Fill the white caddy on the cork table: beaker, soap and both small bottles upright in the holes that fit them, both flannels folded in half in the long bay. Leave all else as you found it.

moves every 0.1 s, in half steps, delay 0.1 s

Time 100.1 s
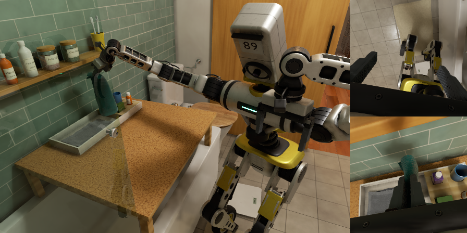C529 R390599542436569532544499590008e485599540 L568598381500600500432500574110e633557352

R481552521
R492574507
R492582486
R489580468500498500500
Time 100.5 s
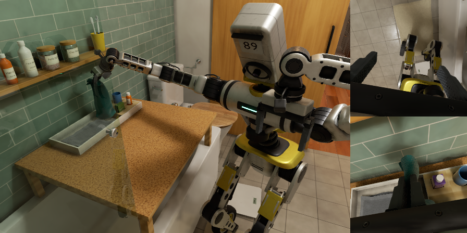C529 R385612547435569533545499590008e486601541 L568598381500600500432500574110e633557352

R481576449
R475572439
R472570433
R472568433e471486467 Le498500499
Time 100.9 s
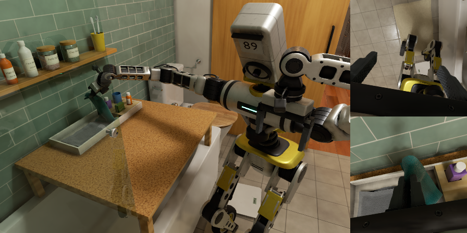C529 R381629536435569532544499590008e485602541 L568598381500600500432500574110e633557352

R474568434e469484461
R472566433
R474572434
R474568434
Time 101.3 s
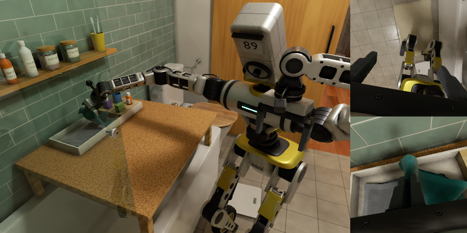C529 R375644521435569532544499590008e478600532 L568598381500600500432500574110e633557352

R476558435
R475546436
R475530439
R474516441
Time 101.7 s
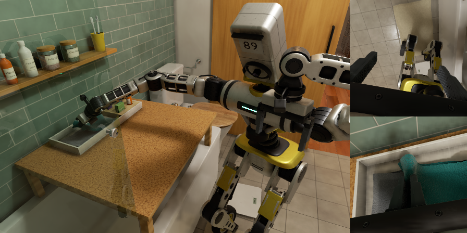C529 R369656507435569532544499590008e471601518 L568598381500600500432500574110e633557352

R479506453
R484502468
R493500484
R499500495500500500540
